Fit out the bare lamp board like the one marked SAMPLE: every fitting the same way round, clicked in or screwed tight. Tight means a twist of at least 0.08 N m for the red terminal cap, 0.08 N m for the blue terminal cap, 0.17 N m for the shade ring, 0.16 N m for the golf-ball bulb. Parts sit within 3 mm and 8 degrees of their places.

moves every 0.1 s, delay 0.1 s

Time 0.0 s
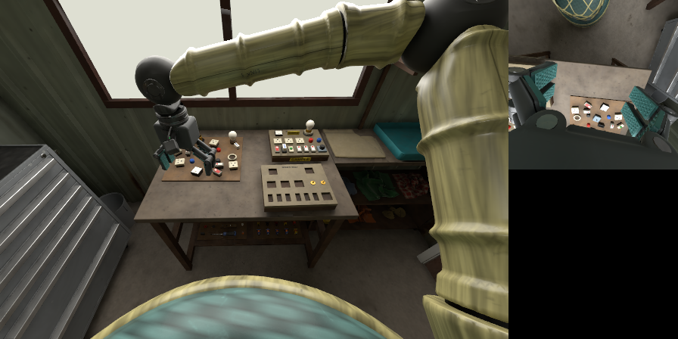C545 R456593346501600500401501517112e573514340

hold
B500500502
B500500509
B500500518
B500500527
R498500500 B500500536
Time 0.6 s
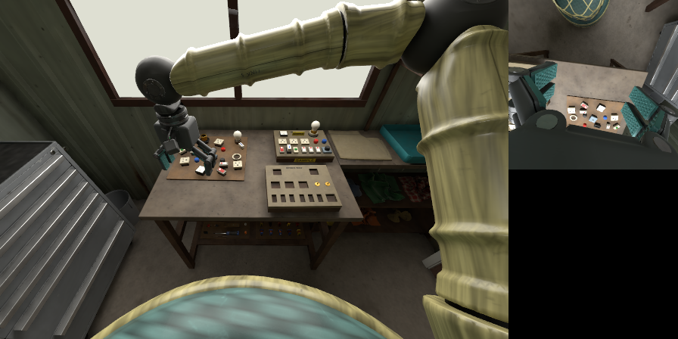C545 R456593346501600500401501517112e574514340

B500500544
B500500551
R499500499 B500500557
B500500564
B500500569
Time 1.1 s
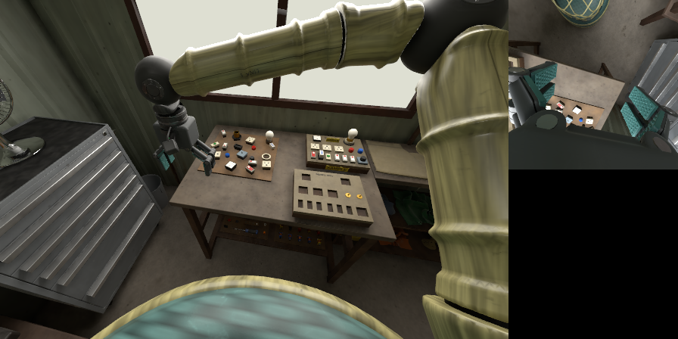C545 R455593346501600500401501517112e573514340

B500500573
R499500500 B500500577
B500500579
B499500581
B499500580
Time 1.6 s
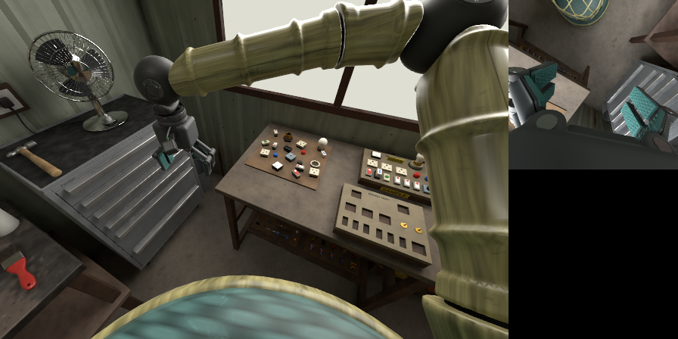C545 R455593346501600500401501517112e572514340

B500500580
B500500578
B500500575
B500500572
B500500567
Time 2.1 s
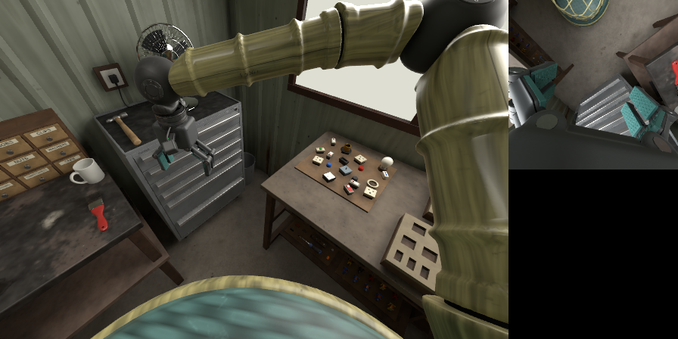C545 R455593346501600500401501517112e576514338

B500500562
R501500500 B500500556
B500500549
B500500541
B500500532
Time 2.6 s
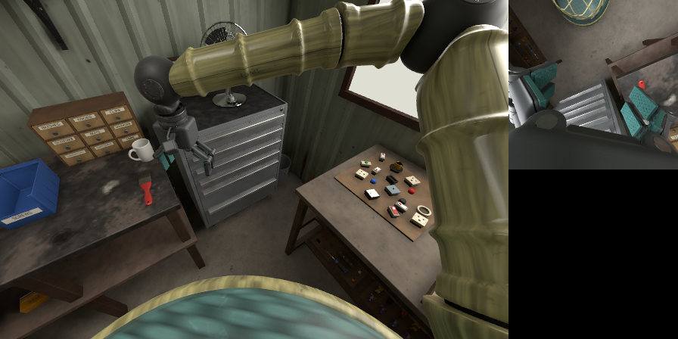C545 R455593346501600500401501517112e573514340

B500500524
R501500500 B500500516
R502500500
B506500501
B516500501
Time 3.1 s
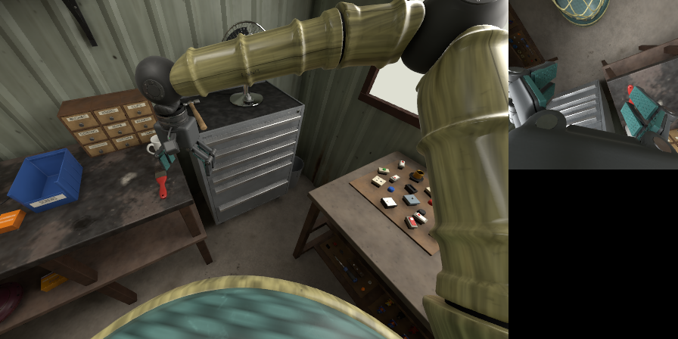C545 R456593346501600500401501517112e573514340

B528500503
B539500504
B547500505
B554500506
B559500506
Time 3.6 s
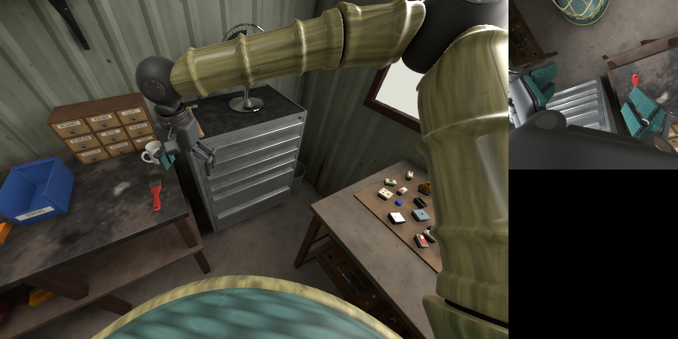C545 R456593346501600500401501517112e573514338

B561500507
B560501507
B555501506
B549500504
B540500503
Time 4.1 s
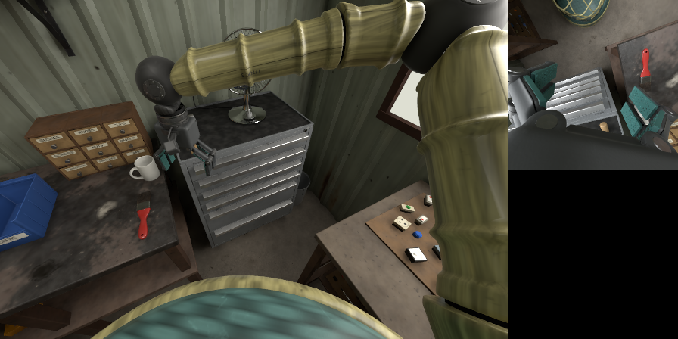C545 R456593346501600500401501517112e573514337

R500499499 B530500504
B518500502
hold
B501500494
B500500484
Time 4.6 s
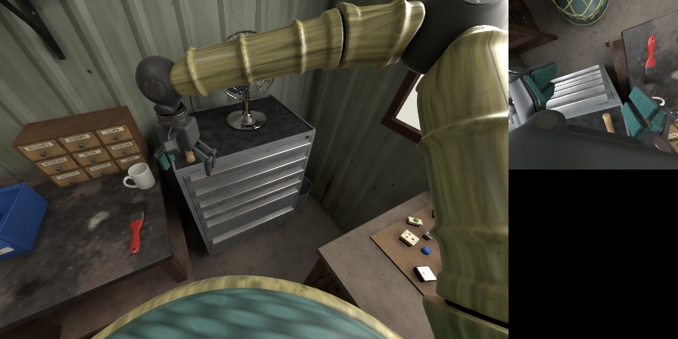C545 R456593346501600500401501517112e573515340

B500500474
B499500466
R501499499 B499500457
B500500449
R501500500 B500500442
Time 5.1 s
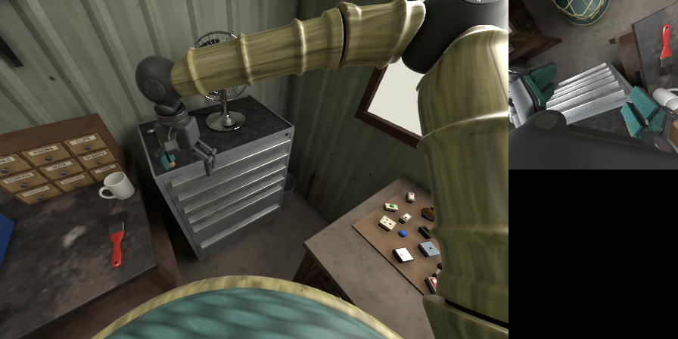C545 R456593346501600500401501517112e571514342

B500500436
B500500430
B500500426
R501499500 B500500423
B500500421
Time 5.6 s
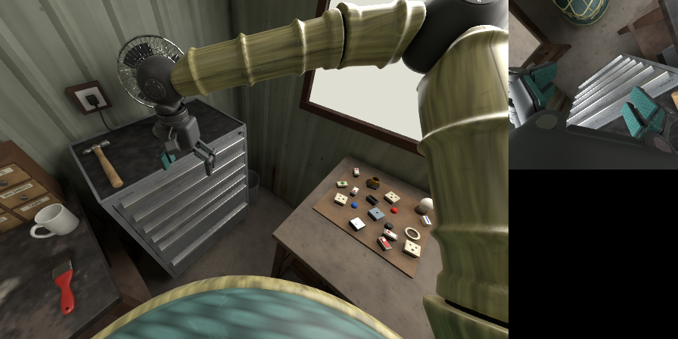C545 R456593346501600500401501517112e570515343

B500500420
B500500421
B500500422
B500500425
B500500429
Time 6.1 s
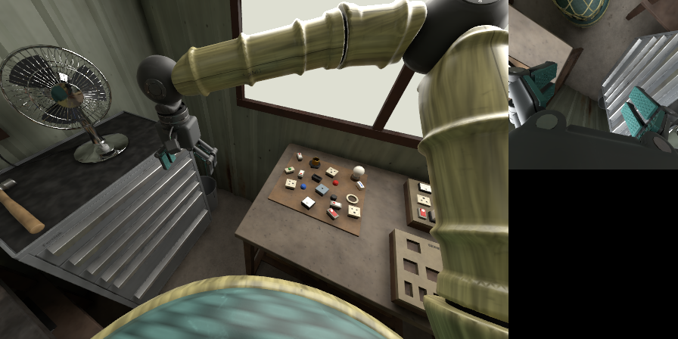C545 R456593346501600500401501517112e570515343

R499500499 B500500434
B500500439
B500500446
B500500454
R499500500 B500500463
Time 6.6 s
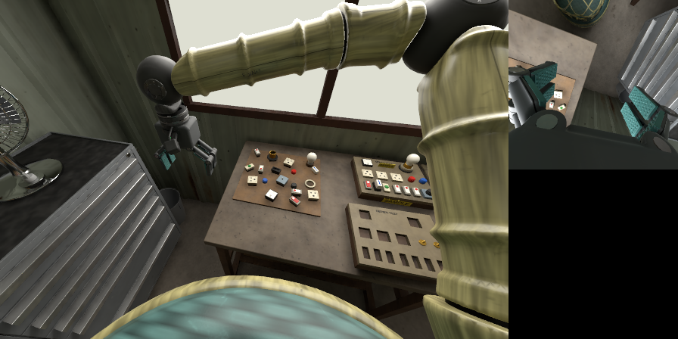C545 R456593346501600500401501517112e571515342

B500500471
B500500480
R499500500 B500500490
R498500499
hold
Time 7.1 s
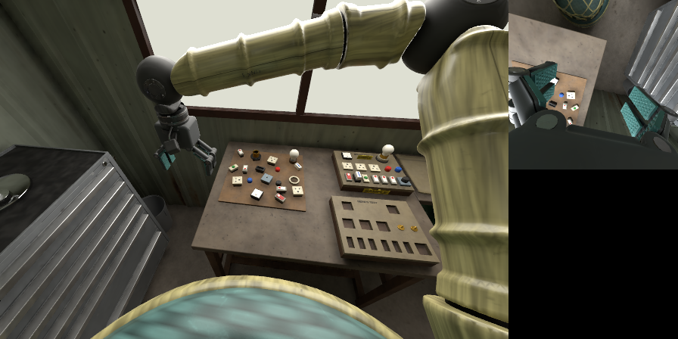C545 R456593346501600500401501517112e573515341

hold
hold
R501500500500501500500
R504503503500505500500
R510509507500511501500
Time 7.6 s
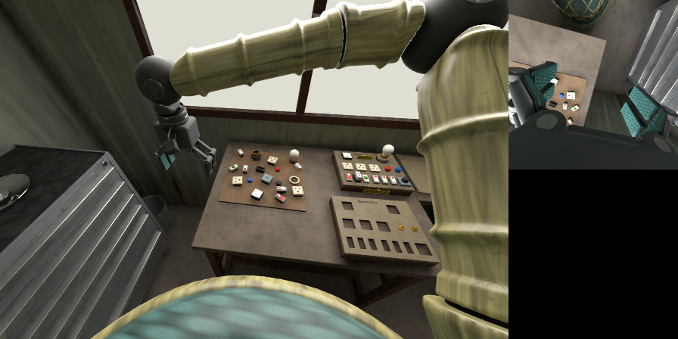C545 R456593346501600500402501518112e573514340

R520521513500522501500
R529533519500531500500
R533540523500536500500
R533542523500538500460
R534542524500538500460
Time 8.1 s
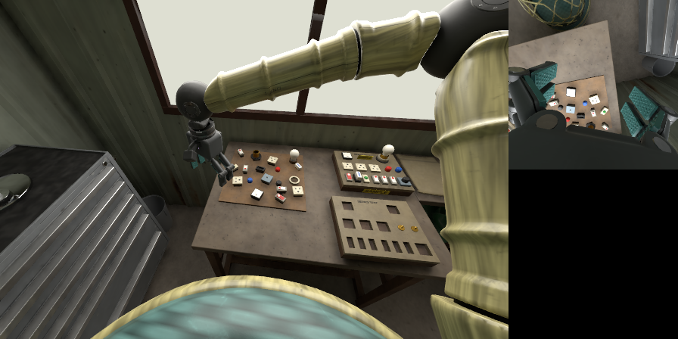C545 R469609355500600500424500565112e582516340

R535542524500538500460
R535542524500538500469
R535543523500539500500
R535542523500539500500
R535542523500538500500
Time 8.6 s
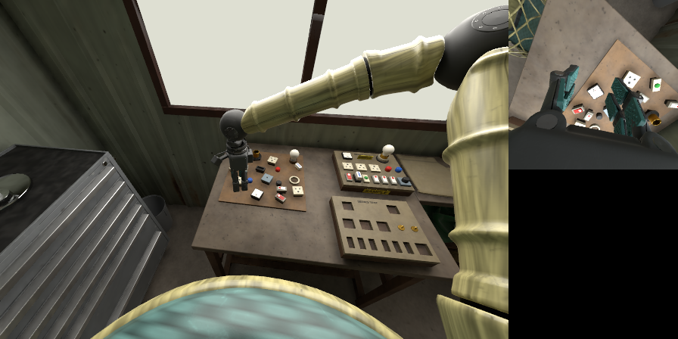C545 R489633368500600499488501599058e591521340

R533541522501536500500
R530538521501534499500
R521528515500524499500
R512518508500513500500
R505508503501506500500
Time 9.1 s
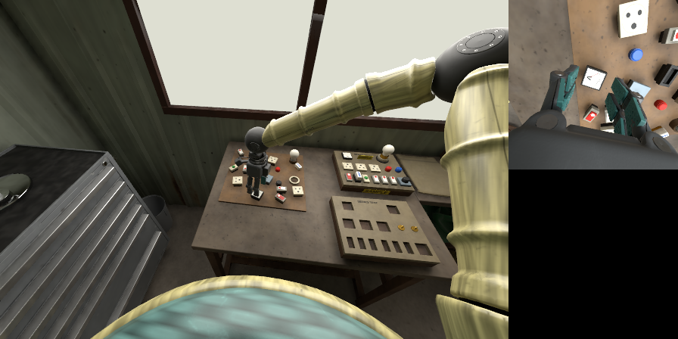C545 R503653379500600499544501590058e596528341

hold
R499499499
hold
R499501500e497498500
R498507498e494501502
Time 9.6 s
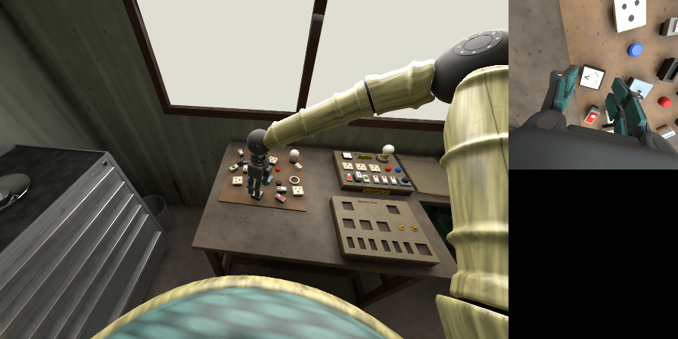C545 R504654379500600500547500588058e596528341

R497514497
R498518498
R499517499
R500510499
hold
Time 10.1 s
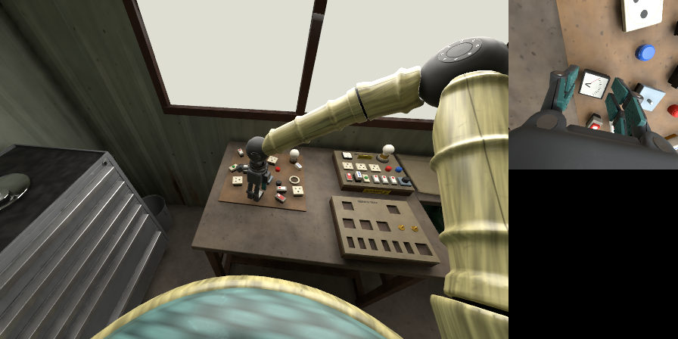C545 R503662378500600500547500588059e593532344

R499499500
R499499500500500500474
R500500500
hold
hold
hold
